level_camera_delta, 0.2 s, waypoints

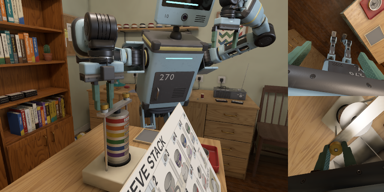R -114 151 480, 0 100 0, 81 0 58, 27. L 389 -34 880, 0 100 0, -95 0 -30, 110. Base. Camera 421, 0 25 97, 100 -2 0

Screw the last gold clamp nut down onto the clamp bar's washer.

R500501500500550500489 L500500500
